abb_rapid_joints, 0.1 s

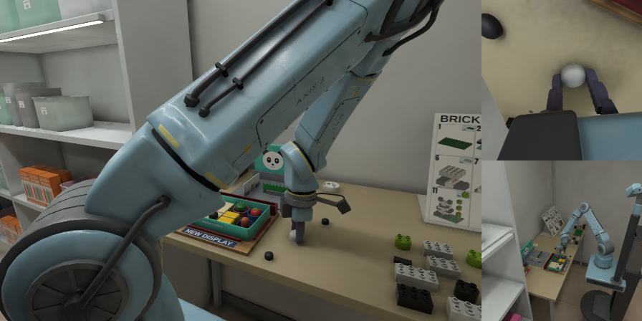R joints 45 48 44 125 -76 41 -82, 462 -85 15, 0 0 -100, 87 50 0, 33. Torso joints 524. Base. Camera -58 -221 367, 84 46 -30, 47 -88 -3
MoveAbsJ [45.3,48.4,44.1,124.9,-75.7,40.7,-82.3], vmax, fine, tool0;
g_MoveTo 33.1;
Set_torso [523.7];
Set_base [0.0,0.0,0.0];

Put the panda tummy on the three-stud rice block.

MoveAbsJ [46.5,46.7,45.9,125.0,-73.4,42.1,-84.8], vmax, fine, tool0;
g_MoveTo 25.3;
